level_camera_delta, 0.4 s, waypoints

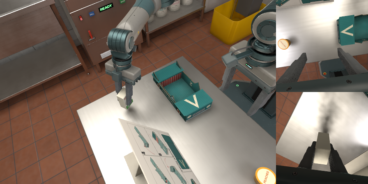R -142 618 427, -14 97 -22, 84 0 -54, 34. L 231 490 311, 0 100 0, -46 0 89, 93. Camera 692, -11 80 59, 99 14 0

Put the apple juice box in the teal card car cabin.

R509445503500500500496 L500500500
